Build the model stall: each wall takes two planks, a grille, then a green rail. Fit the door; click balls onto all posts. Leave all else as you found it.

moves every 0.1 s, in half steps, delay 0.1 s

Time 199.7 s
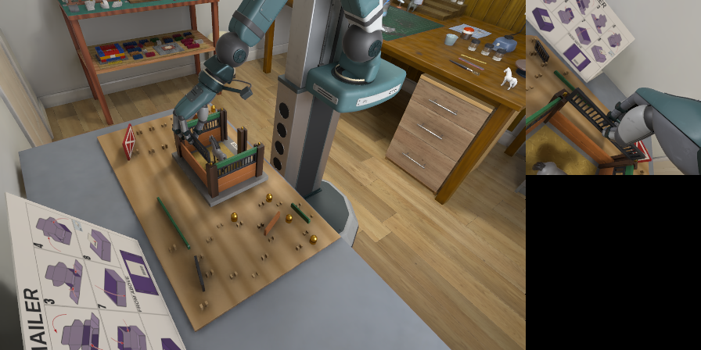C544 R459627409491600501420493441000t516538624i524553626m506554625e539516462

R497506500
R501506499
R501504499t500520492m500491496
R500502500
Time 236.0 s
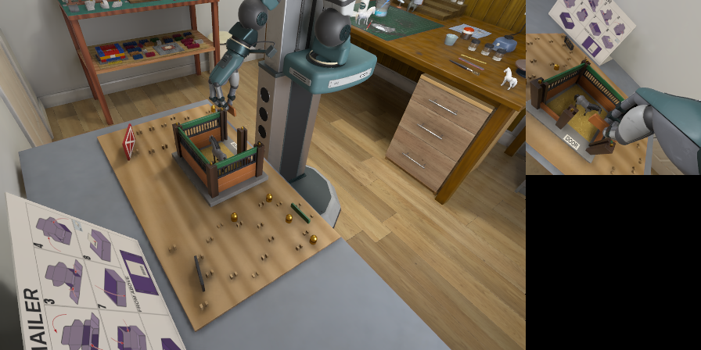C544 R483621435508600504422508438000t515540624i523554626m507555625e550505492

B553500500
B546500500
B537500500
B528500500
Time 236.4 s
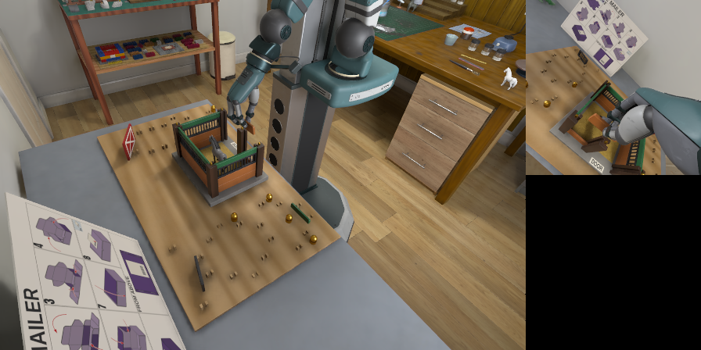C544 R495621418507600504422508438000t515540624i524554625m507555625e561505476

B518500500
B508500500
hold
hold
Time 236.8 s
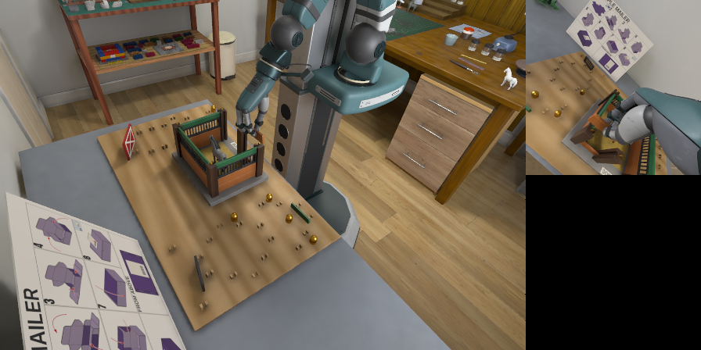C544 R498621412507600504422508438000t515540624i524554625m507555625e564505472

R497484506499502501500 B500500500
R496474513497504503500
R490482533494506509500
R488502544493508513500
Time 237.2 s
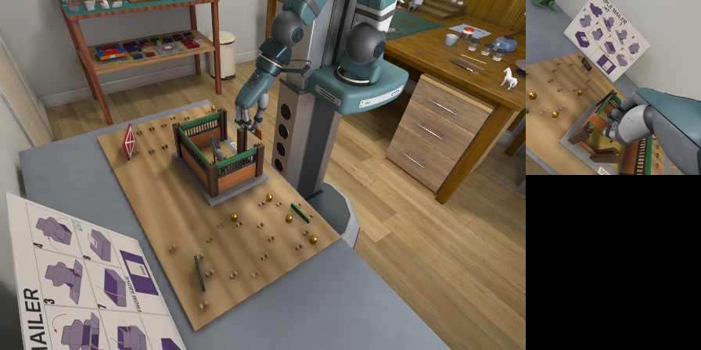C544 R498618414506600503421507439000t515540624i524554625m507555625e566505474

R489520531494508509500
R494528514
R497522503
hold
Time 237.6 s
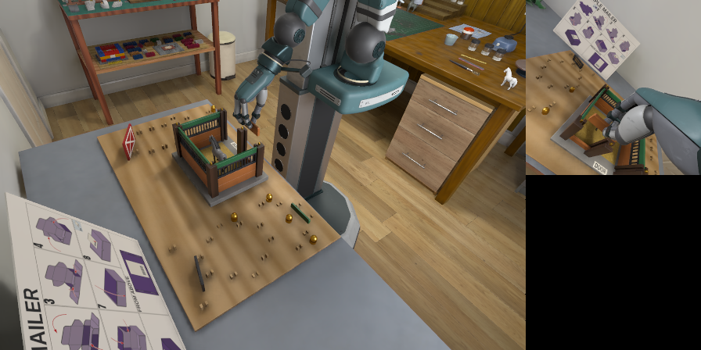C544 R496621420501600499418500443000t515539624i524554625m507555625e566505475

hold
hold
R500512497501498501500
R500522497
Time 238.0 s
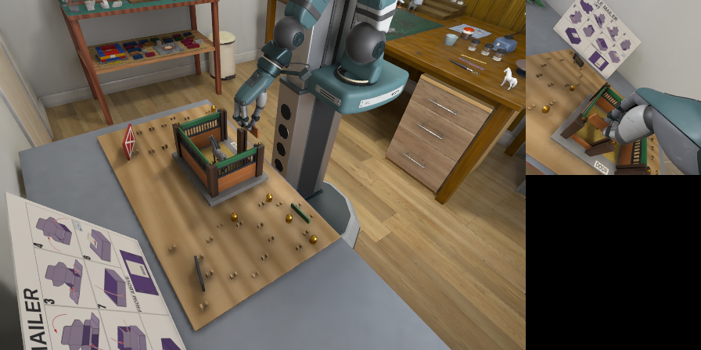C544 R496622420501600499418500443000t515539624i524554625m507555625e566505474

R501522499501498499500
R501516499
R499510501
R496506501i498490496m498488494
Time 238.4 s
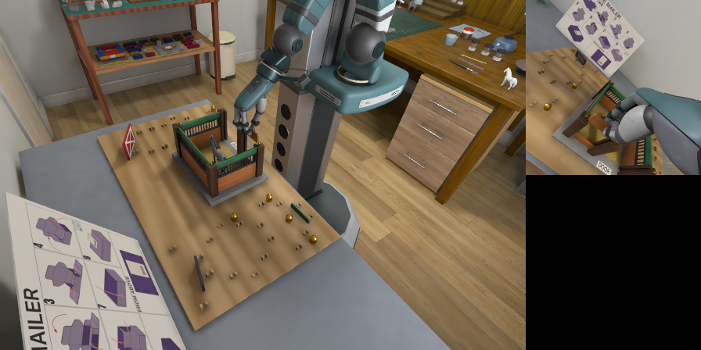C544 R496626419501600500418501442000t515539624i524554625m507555625e562505472

R497502497
R500500494
R504502499
R506502503
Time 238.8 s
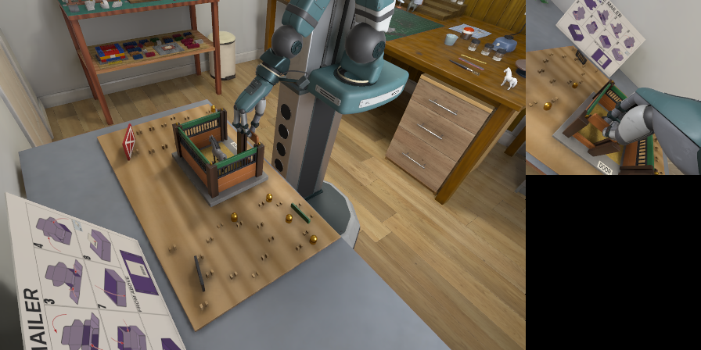C544 R496627419501600500419501442000t515539624i524554625m507555625e561506471

R501502504
R497502503
R496506501500500500500
R499506499
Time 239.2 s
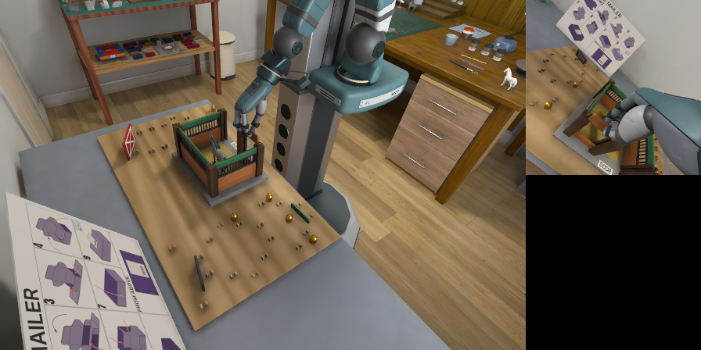C544 R496627420501600500418501442000t515539624i524554625m507555625e561506471

R501504499
hold
hold
hold
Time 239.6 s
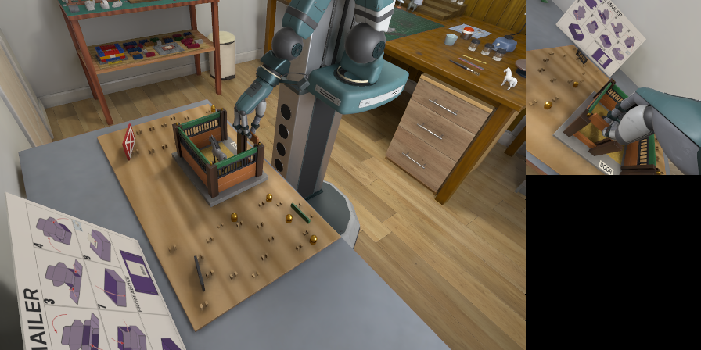C544 R496628419501600500419501442000t515539624i524554625m507555625e561506471

R500512500
R501526501
R500540500
R500546500
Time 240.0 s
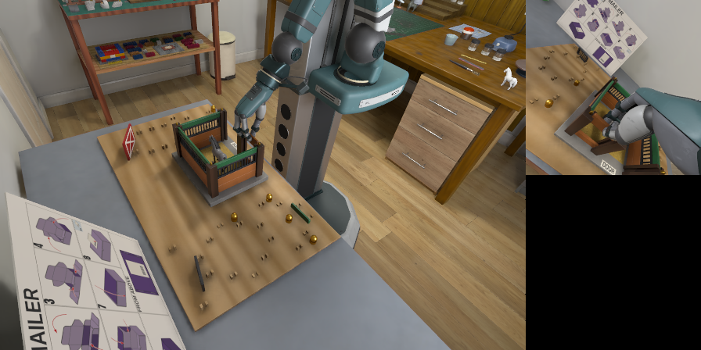C544 R496633419501600500419501442000t515539624i524554625m507555625e557507468

R500552500
R500554500
R500546500
R500534500
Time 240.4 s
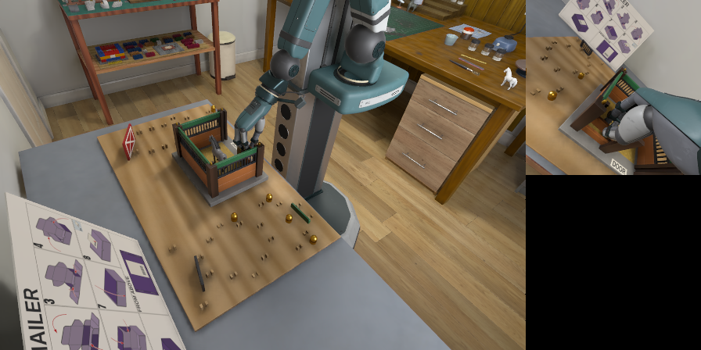C544 R496642419501600500419501442000t515539624i524554625m507555625e550510463

R500520500
R500512500t502515494i498493497m499491495
Rt501505498i499498499m499497498
Rt500499500i500501500m500501500
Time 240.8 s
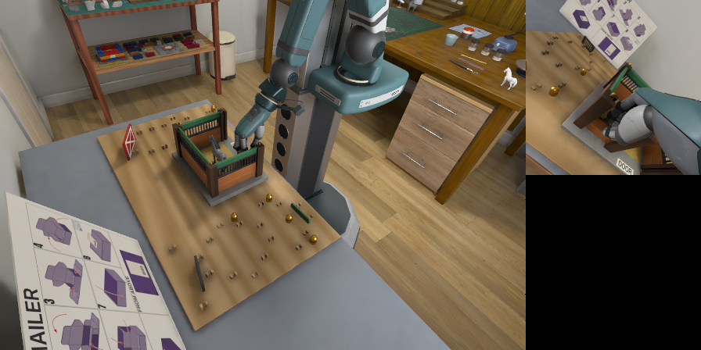C544 R496646419501600500419501442001t515539624i524555625m507555625e546513460

Rt500497500i500503500m500503500
Rt500495500i500505500m500505500
Rt500494500i500506500m500506500
Rt500496500i500504500m500504500
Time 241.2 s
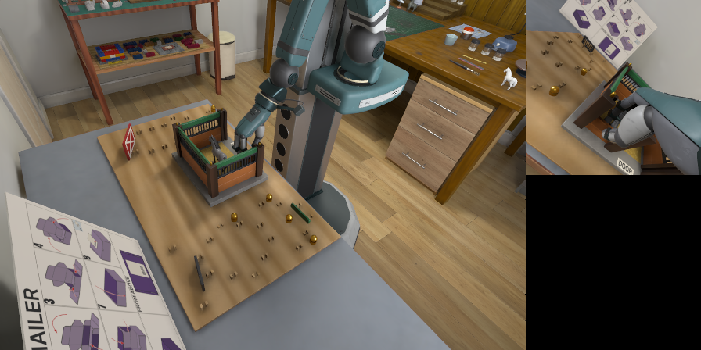C544 R496646419501600500419501442009t515535624i524559625m507559625e546513460

hold
Rm499500500
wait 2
R500474500
R499446499
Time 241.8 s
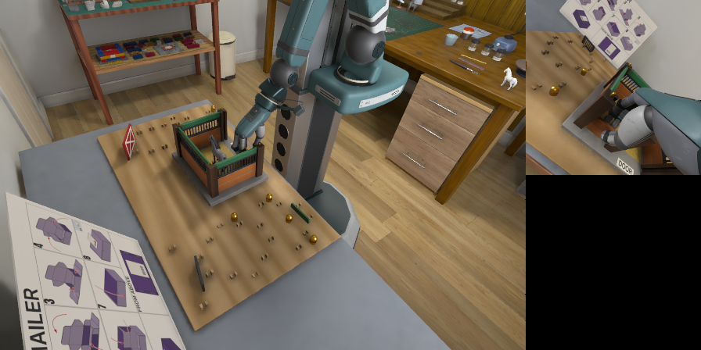C544 R496646419501600500419501442014t515532624i524561625m506561625e546513460

R497424489500498500500
R493418473500494500500t500495500i500505500m500505500
R485426446501490499500
R479440421501486499500
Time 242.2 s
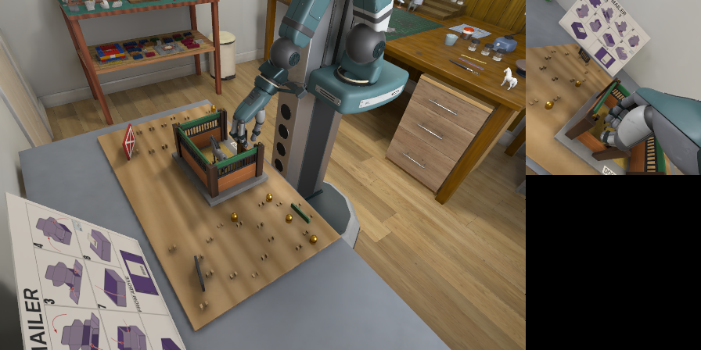C544 R495631416501600500420501440019t515530624i524564625m506563625e556508467

R475464397503482500500
R472484383503480500500
R472496374503482500500
R470500373501484499500
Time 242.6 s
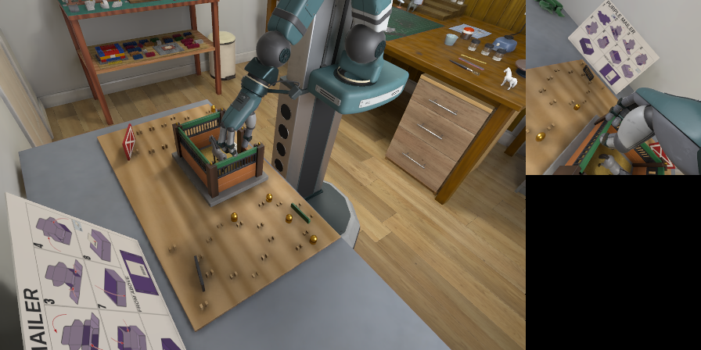C544 R489624395501600503428503430024t515527624i524566625m506566625e554509462

R470502373501484499500
R472502372501484501500
R472502374501486501500
R472502374500488500500
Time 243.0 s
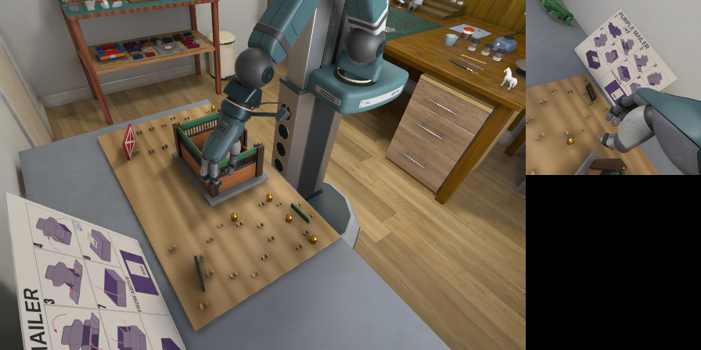C544 R482624369501600506437505423024t515527624i524566625m506566625e545518447

R472504374500488500500
R471508376501488501500
R473528387501490501500
R476550404500492500500
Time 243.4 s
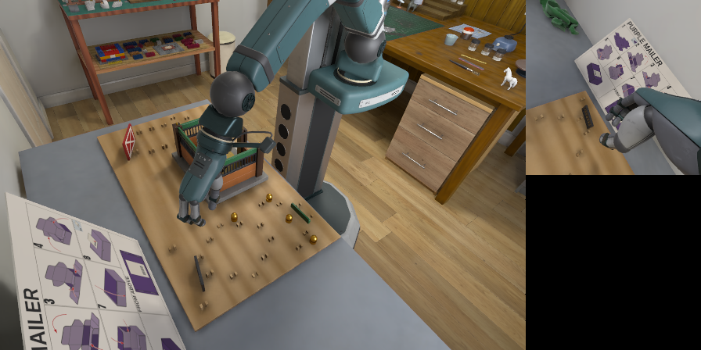C544 R475625344501600508444507418024t515527624i524566625m506566625e538533432

R485570432
R490582459499498501500
R496576482499498501500
R500562494
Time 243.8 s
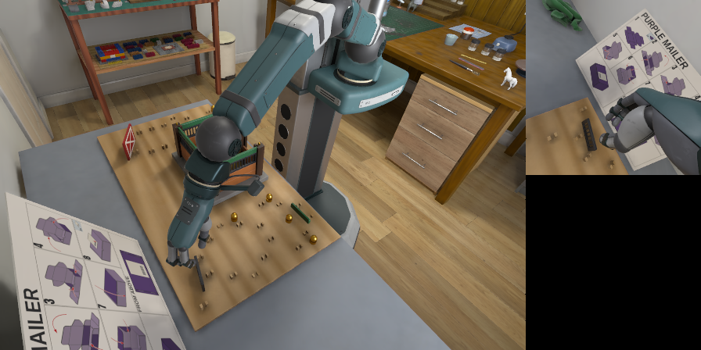C544 R472639331501600509446508416024t515527624i524566625m506566625e533551421

R501534499
R501514501
hold
hold
